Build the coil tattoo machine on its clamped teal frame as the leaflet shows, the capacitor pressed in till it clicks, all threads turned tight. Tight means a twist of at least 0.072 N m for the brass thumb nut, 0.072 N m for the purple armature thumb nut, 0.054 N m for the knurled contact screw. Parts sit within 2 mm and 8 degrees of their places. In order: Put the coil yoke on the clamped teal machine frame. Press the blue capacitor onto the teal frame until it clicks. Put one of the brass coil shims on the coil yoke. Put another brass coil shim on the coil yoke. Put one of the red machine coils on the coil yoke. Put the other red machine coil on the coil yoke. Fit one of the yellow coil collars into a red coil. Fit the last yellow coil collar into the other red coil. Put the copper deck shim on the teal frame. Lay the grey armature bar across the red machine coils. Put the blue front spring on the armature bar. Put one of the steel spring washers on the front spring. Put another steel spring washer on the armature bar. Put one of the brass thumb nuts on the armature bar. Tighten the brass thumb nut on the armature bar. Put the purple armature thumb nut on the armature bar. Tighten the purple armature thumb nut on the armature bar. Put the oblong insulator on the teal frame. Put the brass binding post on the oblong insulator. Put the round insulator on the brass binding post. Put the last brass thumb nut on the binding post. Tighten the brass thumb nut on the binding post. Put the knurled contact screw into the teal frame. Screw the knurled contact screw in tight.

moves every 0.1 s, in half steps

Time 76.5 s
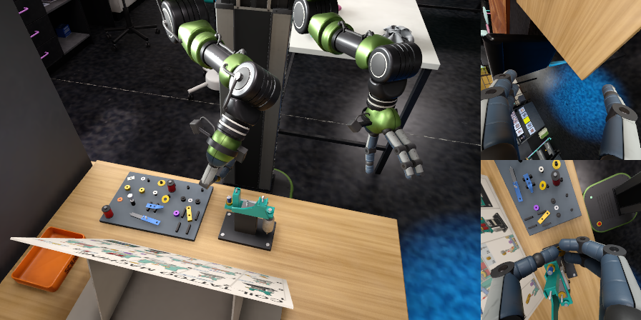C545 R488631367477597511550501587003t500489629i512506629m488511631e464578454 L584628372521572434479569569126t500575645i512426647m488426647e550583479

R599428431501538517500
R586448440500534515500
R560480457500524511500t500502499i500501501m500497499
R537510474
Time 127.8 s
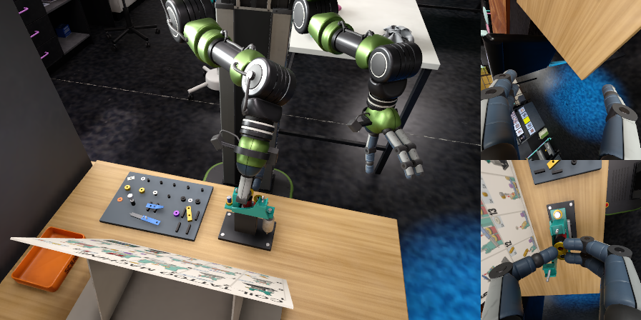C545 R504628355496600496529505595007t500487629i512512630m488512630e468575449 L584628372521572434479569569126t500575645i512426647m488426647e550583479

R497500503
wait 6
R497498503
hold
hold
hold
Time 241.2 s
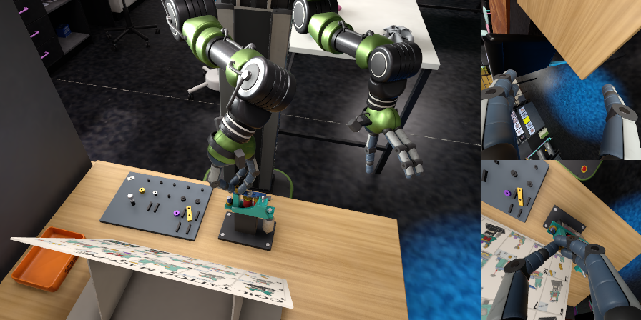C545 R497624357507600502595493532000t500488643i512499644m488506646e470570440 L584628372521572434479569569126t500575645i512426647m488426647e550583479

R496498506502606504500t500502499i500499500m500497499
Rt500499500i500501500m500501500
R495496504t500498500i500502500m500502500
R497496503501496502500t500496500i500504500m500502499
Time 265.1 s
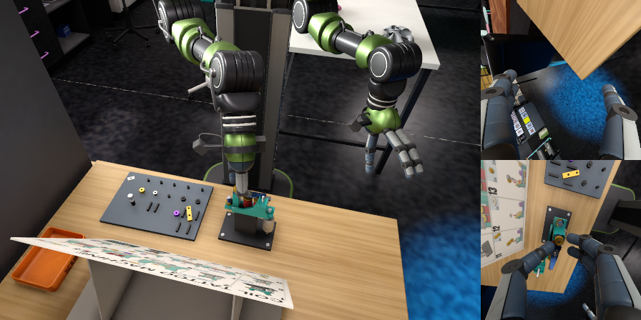C545 R499624357499600505485495599018t500482646i512517647m488517647e462577450 L584628372521572434479569569126t500575645i512426647m488426647e550583479

R498502501500488500500t500505498i500496499m500497499
R499506503t500504500i500496500m500497500
Rt500505500i500495500m500495500
Ri500496500
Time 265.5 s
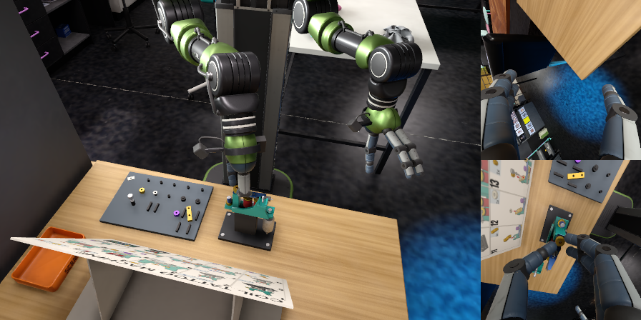C545 R499624357499600505480495598012t500485645i512514647m488515646e462577450 L584628372521572434479569569126t500575645i512426647m488426647e550583479

Rt500499500i500495500m500496500
Rt500499500i500499500m500495500
Rm500495500
Ri500501499m500495500
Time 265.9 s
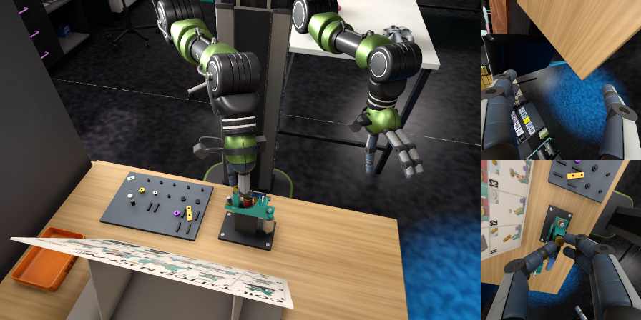C545 R499625357499600505480495598009t500485646i512512647m488509647e462577450 L584628372521572434479569569126t500575645i512426647m488426647e550583479

Rm500495500
Rt500510496i500491497m500494497
Rt500519490i500483493m500488493
Rt500526486i500478490m500483490
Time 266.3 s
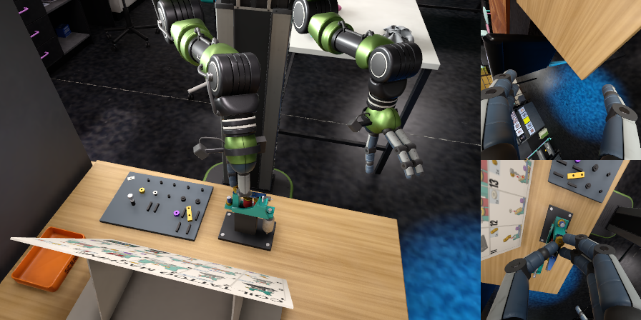C545 R499625357499600505480495598001t500488644i512511646m488502644e462577450 L584628372521572434479569569126t500575645i512426647m488426647e550583479

Rt500523487i500478489m500487492
Rt500519490i500477488m500491495
Rt500518490i500479490
R497504503500506500500t500517491i500482492m500492496
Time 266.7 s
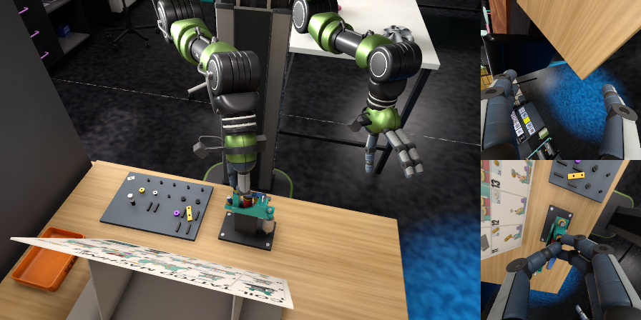C545 R499624357499600505480495598000t500493642i512508645m488498642e462577450 L584628372521572434479570569126t500575645i512426647m488426647e550583479

R499506503500538500500t500518490
R498506501500572500500
R497506499500600500500i500482491m500491495
R496506500500610500500
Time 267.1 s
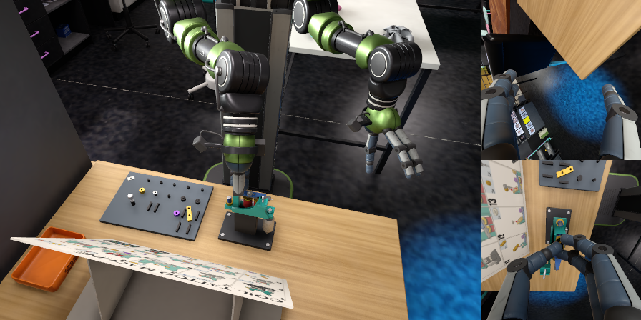C545 R499624356501600505512495599000t500493642i512508645m488498642e464576449 L584628372521572434479569569126t500575645i512426647m488426647e550583479

R496506500500616500500
R496506500500610500500
R496506502500580500500
hold
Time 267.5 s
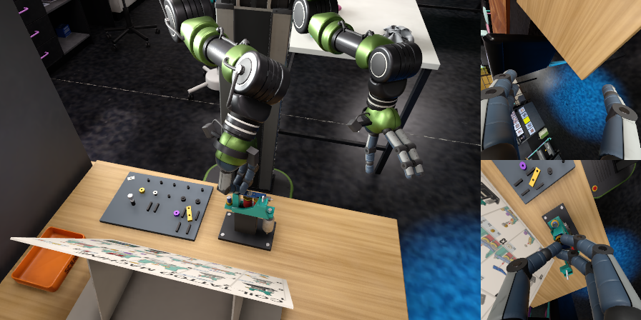C545 R499624356504600504566494575000t500493642i512508645m488498642e468572443 L584628372521572434479569569126t500575645i512426647m488426647e550583479

R497506503
R497506503501506502500
hold
hold
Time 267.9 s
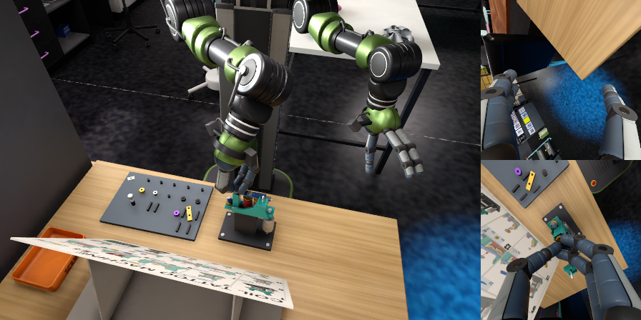C545 R499624356504600504571495570000t500493642i512508645m488498642e469572442 L584628372521572434479569569126t500575645i512426647m488426647e550583479

hold
Rt500516492i500484493m500493497
R500504504t500507497i500493497m500502500
R500502504t500496503i500503501m500513504
R500500504t500490503i500507501m500517504
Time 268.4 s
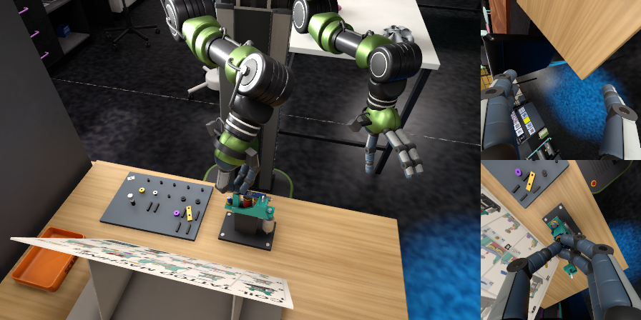C545 R499624356503600504571495570000t500493643i512508645m488504644e469571442 L584628372521572434479569569126t500575645i512426647m488426647e550583479

Rt500487504i500511502m500516504
R497500503t500485504i500511502
Ri500505501
Rt500499500i500501500
